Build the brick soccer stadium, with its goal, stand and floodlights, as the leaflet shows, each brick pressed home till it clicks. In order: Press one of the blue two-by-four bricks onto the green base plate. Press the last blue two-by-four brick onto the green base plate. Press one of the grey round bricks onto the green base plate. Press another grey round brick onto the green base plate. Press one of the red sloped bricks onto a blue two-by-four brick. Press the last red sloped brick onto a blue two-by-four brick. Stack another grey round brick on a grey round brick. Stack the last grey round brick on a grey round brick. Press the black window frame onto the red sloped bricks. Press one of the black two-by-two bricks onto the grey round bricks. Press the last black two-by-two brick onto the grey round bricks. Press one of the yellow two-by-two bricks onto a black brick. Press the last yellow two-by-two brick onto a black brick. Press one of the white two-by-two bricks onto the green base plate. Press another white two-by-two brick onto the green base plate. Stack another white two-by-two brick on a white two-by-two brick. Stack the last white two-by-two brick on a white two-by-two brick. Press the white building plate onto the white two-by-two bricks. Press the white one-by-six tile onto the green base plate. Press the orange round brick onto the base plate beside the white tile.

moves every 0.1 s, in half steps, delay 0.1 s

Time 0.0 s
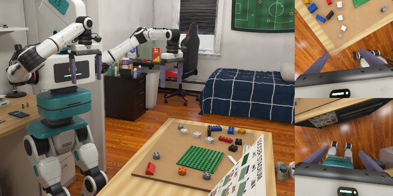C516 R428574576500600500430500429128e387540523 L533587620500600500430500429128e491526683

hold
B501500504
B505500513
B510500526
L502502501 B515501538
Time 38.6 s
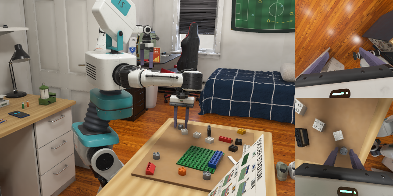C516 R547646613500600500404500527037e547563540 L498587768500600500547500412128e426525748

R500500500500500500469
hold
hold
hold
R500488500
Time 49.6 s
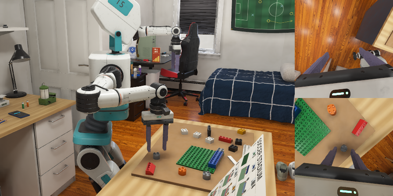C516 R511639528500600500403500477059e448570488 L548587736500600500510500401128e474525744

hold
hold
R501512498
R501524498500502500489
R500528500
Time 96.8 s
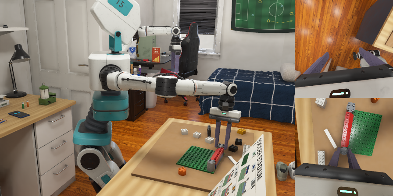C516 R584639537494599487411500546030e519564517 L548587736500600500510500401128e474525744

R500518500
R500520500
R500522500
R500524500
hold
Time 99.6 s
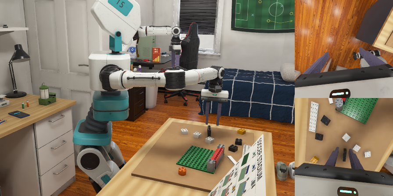C516 R583629585500600499402500522042e528560533 L548587736500600500510500401128e474525743

R499516555503492499500
R500520530
R501520509
R501516498
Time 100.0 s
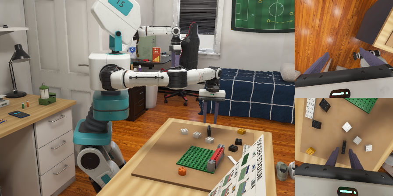C516 R583632595500600500401500517042e532561540 L548587736500600500510500401128e474525744

R501510498
hold
hold
hold
R500512500
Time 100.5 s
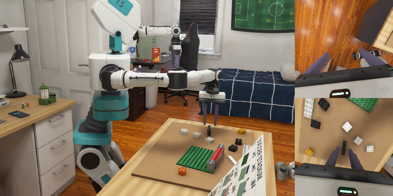C516 R583634595500600500401500517042e532562540 L548587736500600500510500401128e474525744

R499524502
R499532502
R500534500
R500536500
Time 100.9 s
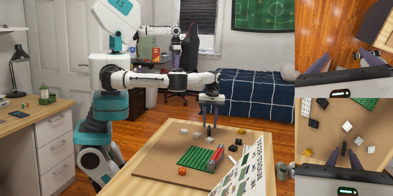C516 R583638595500600500401500517042e532564541 L548587736500600500510500401128e474525744

R502536501500500500490
R500528500
R500518500
R500512500
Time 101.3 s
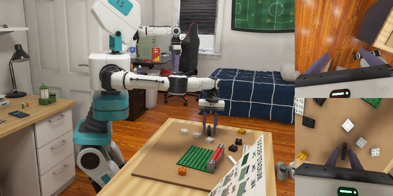C516 R583646595500600500401500517040e532568541 L548587736500600500510500401128e474525744

R500510500
hold
hold
R500498500500500500468
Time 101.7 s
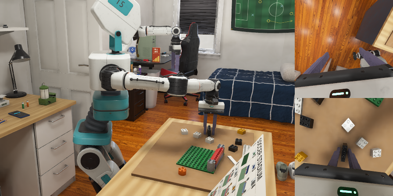C516 R583648595500600500401500517032e532569541 L548587736500600500510500401128e474525744

hold
R500500500
hold
hold
hold
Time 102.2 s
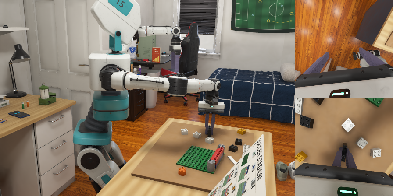C516 R583648595500600500401500517015e532569541 L548587736500600500510500401128e474525744

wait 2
R500488500
R499476496
R498460471500504500500
R494454440500508500500
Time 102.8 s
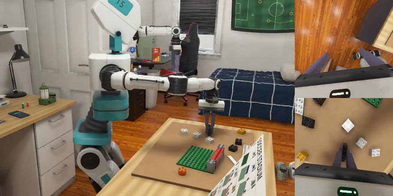C516 R583645595500600500401500517015e532568541 L548587736500600500510500401128e474525744

R492458410500512500500
R491470390499514502500
R490478381499514502500
R488482381499514502500
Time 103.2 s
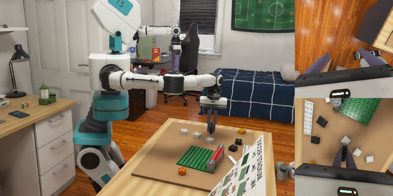C516 R582637580501600500403501524015e526564527 L548587736500600500510500401128e474525744

R488480381500514500500
R490480381500514500500e449492441
R490482381499514502500e450488450
R489482383499512502500
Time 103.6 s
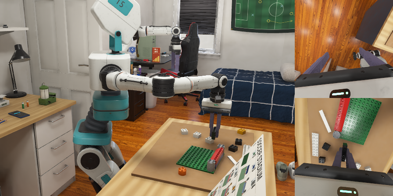C516 R579632551501600501406500535015e514563512 L548587736500600500510500401128e474525744

R491482390497512501500
R491488401498512499500
R493498419500510500500
R495506437500508500500
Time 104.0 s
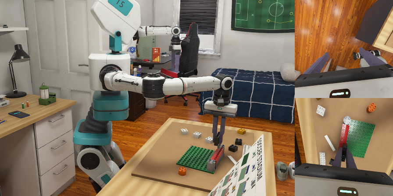C516 R577629527500600500410500544015e505562504 L548587736500600500510500401128e474525744

R498514465
R500520489
R500516500
R500510500
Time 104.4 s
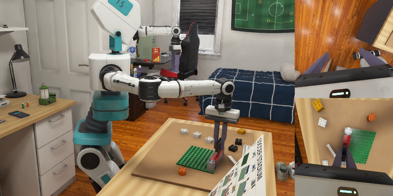C516 R576631518500600501412500547015e503563502 L548587736500600500510500401128e473525744

hold
R500502500
hold
hold
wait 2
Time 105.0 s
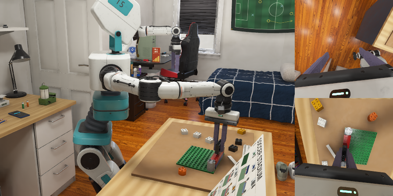C516 R576633518500600500412500547015e503564502 L548587736500600500510500401128e474525744

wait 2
R501506503
R501510503
R502510501
R500508500
R500508500
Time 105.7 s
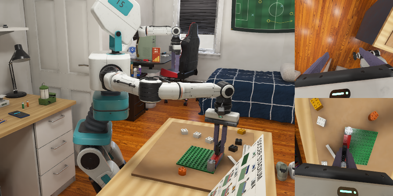C516 R577634519500600500412500547015e503564502 L548587736500600500510500401128e474525744

R500506500
R500506500
R500508500
hold
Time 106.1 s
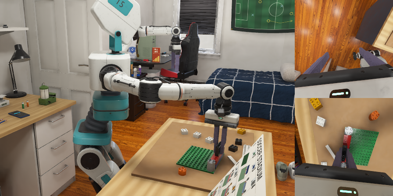C516 R577636519500600500412500547015e503565502 L548587736500600500510500401128e474525744

hold
R500510500
R500514500
R500518500
R500520500
R500520500
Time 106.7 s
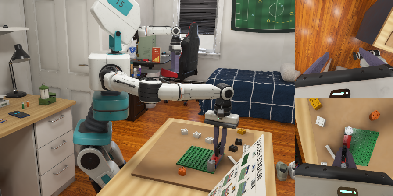C516 R577636519500600500412500547015e503565502 L548587736500600500510500401128e474525744

R500524500
hold
hold
hold
R500512500
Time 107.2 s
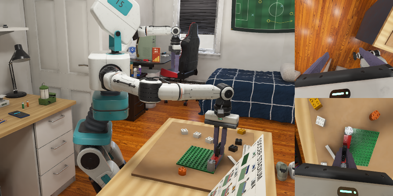C516 R577636519500600500412500547015e504565502 L548587736500600500510500401128e474525744

R500502500500500500511
R500500500
hold
hold
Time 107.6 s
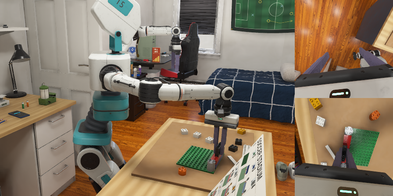C516 R577636519500600500412500547015e503565502 L548587736500600500510500401128e474525744

hold
hold
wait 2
R500482500
R500464500
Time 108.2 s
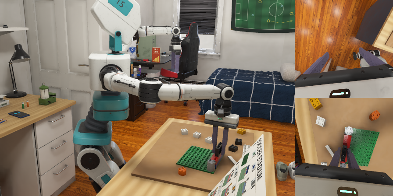C516 R576636519500600500412500547026e503565502 L548587736500600500510500401128e474525744

R500452500
R501450503500502500512
R513454517499506502500
R531462537499510502526
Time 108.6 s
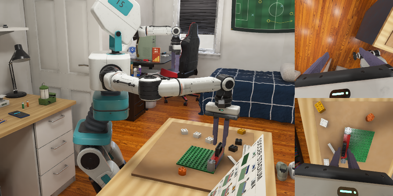C516 R577627519501600500412501547026e503562502 L548587736500600500510500401128e474525744

R549488558500514500500e552486544
R560514570500518500500e560492558
R562532576500518500500
R562536576500518500500
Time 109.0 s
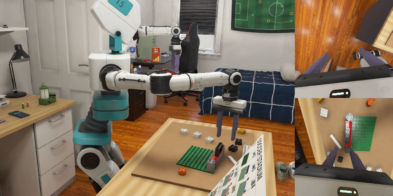C516 R588625532499600500418500558052e514560511 L548588736500600500510500401128e474525744

R556534567501516498500
R549532558499514497500
R539532546499512497500
R528534534501508498500
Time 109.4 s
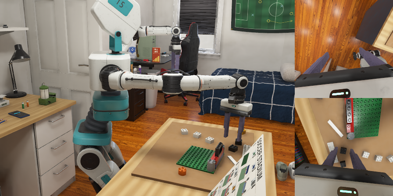C516 R598631545499600500425499566052e526563527 L548587736500600500510500401128e474525743

R517530517501504498500
R507524505
R502516501
R500510500
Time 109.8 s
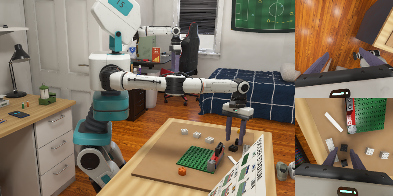C516 R602638550500600500428500569052e529566533 L548587736500600500510500401128e474525743

hold
hold
hold
R498512499
R498522499500500500496
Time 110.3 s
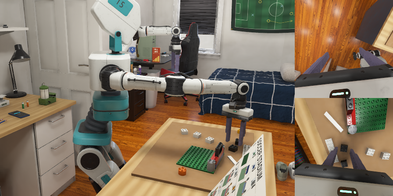C516 R602639550500600500428500569052e529567533 L548587736500600500510500401128e474525744

R501528498
R502526501
R500522500
R500514500
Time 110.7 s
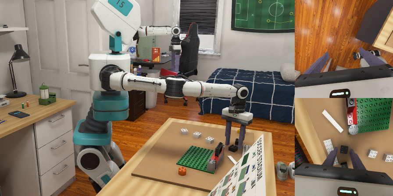C516 R602644549500600500428500569052e529569533 L548587736500600500510500401128e474525744

R500506500
hold
hold
R500500500500500500460
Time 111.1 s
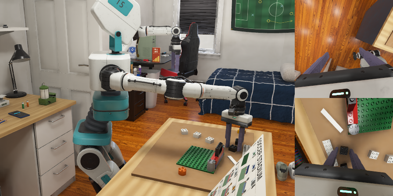C516 R602646549500600500428500569048e529570534 L548587736500600500510500401128e474525744

R500500500500500500460
R500500500500500500469
hold
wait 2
R500472500
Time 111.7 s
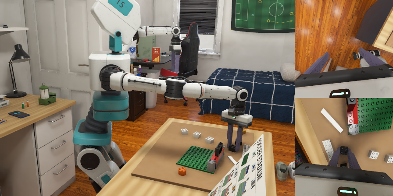C516 R602646549500600500428500569030e529570533 L548587736500600500510500401128e474525744

R499444497
R496426494500496500500
R488424487499492502500
R472428465499490502500
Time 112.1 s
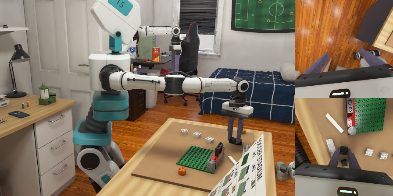C516 R601634549500600500426500567030e528565532 L548587736500600500510500401128e474525744

R455438441500490500500
R442458424502488501500
R434478417501488503500
R433488416501488503500
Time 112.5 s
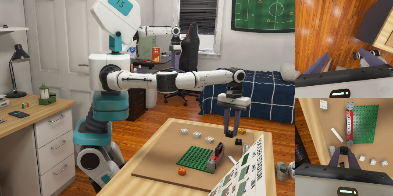C516 R591622535501600500421501561030e520560519 L548587736500600500510500401128e474525744

R433492414499488502500
R433492414499488502500
R436494417499488502500
R442496424499490502500
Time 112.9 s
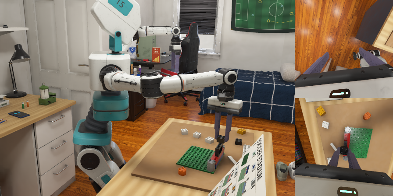C516 R577621516500600500415501553030e505560504 L548587736500600500510500401128e474525744

R448502432499492502500
R460516447500492500500
R471530464500492500500
R485544482e484504492
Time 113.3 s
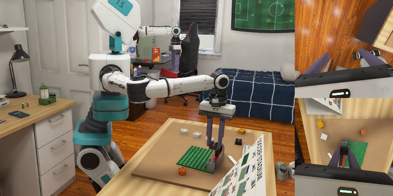C516 R567622504501600500412500548030e493563496 L548587736500600500510500401128e474525744

R496550494
R501536498
R500518500
R500504500
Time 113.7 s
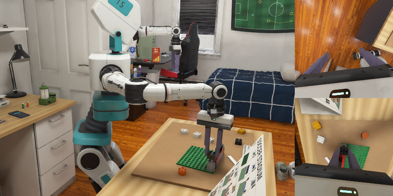C516 R565631502500600500411500546030e491564495 L548587736500600500510500401128e474525744

hold
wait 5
R502506501
R502512501
R500512500
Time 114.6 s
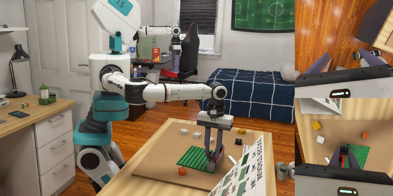C516 R565631502500600500411500546030e491564495 L548587736500600500510500401128e474525744

R500508500
R500506500
R500506500
R500508500
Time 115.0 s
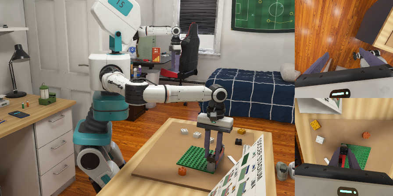C516 R566634502500600500411500546030e491565495 L548587736500600500510500401128e474525744

R500508500
R500512500
R500516500
R500518500
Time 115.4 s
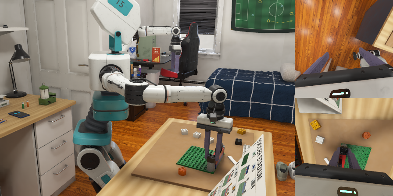C516 R566634502501600500411501546030e491565495 L548587736500600500510500401128e474525744

R500518500
R500520500
R500524500
hold
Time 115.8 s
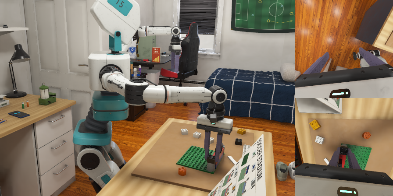C516 R566635502500600500411501547030e491565495 L548587736500600500510500401128e474525744

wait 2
R500512500
R500502500502500501512
R500500500
R500500500500500500500
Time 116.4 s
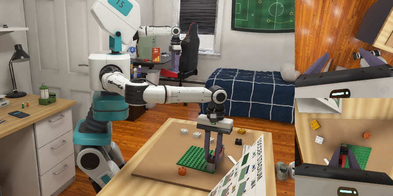C516 R566635502500600500411500546030e491565495 L548588736500600500510500401128e474525744

hold
hold
hold
hold
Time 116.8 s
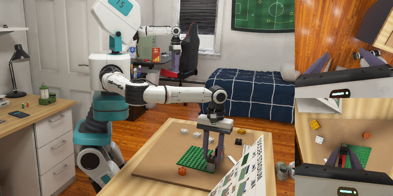C516 R566635502500600500411500546042e491565495 L548587736500600500510500401128e474525744

hold
R500484500
R500470500500504500504
R501472498500522500500
R499482497500542500509
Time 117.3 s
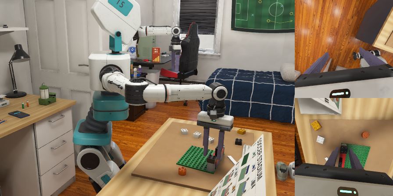C516 R566631502500600500413500549042e491564495 L548587736500600500510500401128e474525743

R498486495500550500500
R496488492500552500504
R497488490500554500500
R497490490500552500503
